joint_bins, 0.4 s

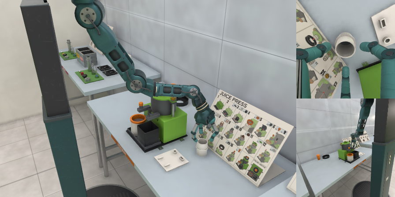R joints 20 23 60 -26 -51 -138, 521 -202 105, 0 0 -100, -62 78 0, 68, tips 0 -42 153, 37 21 153, -37 21 153. Torso joints 785. Base. Camera -95 -1051 860, 32 82 -46, 93 -37 -2

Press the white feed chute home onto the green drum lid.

129 133 105 125 146 135 118 128 128 128 128 128 128 128 128 128 128 128 128 128
